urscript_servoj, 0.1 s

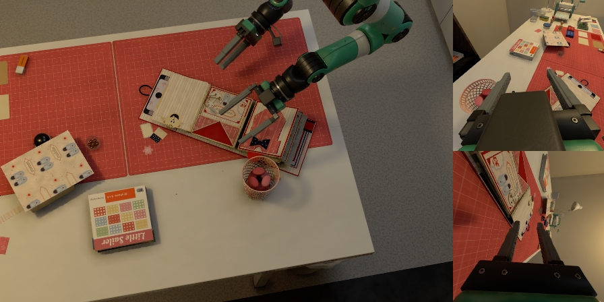R joints -79 -24 100 108 48 6, 220 31 94, 81 44 -39, 40 8 92, 37. L joints 17 -46 137 -1 -28 10, 248 276 195, 85 26 -45, 36 -92 14, 80. Torso joints 313. Base. Camera 461 860 1554, -12 -35 -93, -97 23 4
servoj([-1.3817, -0.4237, 1.7425, 1.8809, 0.8415, 0.1132]) # right
rq_move(137) # right
servoj([0.2925, -0.7972, 2.3910, -0.0134, -0.4937, 0.1717]) # left
rq_move(0) # left
set_torso([0.313])
set_base([0.000, 0.000, 0.0000])

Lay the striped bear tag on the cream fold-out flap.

servoj([-1.3717, -0.4765, 2.0313, 2.1165, 0.9323, -0.2122]) # right
rq_move(9) # right
servoj([0.2947, -0.7974, 2.3914, -0.0127, -0.4938, 0.1696]) # left
